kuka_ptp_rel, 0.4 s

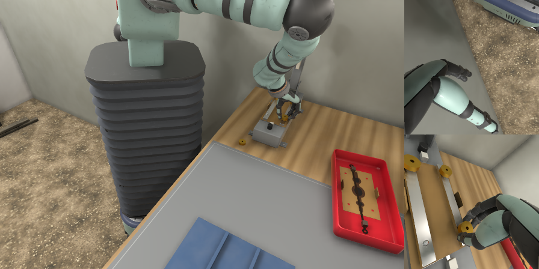R joints 80 59 -120 117 33 -64 138, 421 -229 841, -1 1 -100, 100 -6 -1, 17, tips 14 24 104, 21 54 105, 5 54 105. L joints -29 10 0 51 0 -31 0, -103 383 500, -68 30 -67, -70 0 71, 81, tips 13 10 103, 18 -89 104, 3 -89 105. Torso joints 309. Base. Camera -2 -906 1366, 15 75 -64, 98 -17 3

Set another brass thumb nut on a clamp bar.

R: PTP_REL {A1 -5.68, A2 -8.16, A3 12.17, A4 -5.13, A5 32.18, A6 -31.45, A7 31.09}
R: GRIP(2.1)
R: SET_thumb({thumb_x -1.2, thumb_y -5.0, thumb_z 2.1})
R: SET_index({index_x 0.2, index_y 2.0, index_z 0.8})
R: SET_middle({middle_x 0.3, middle_y 2.5, middle_z 1.6})
L: PTP_REL {A1 0.08, A2 -0.07, A3 0.05, A4 -0.26, A5 -0.28, A6 0.20, A7 0.10}
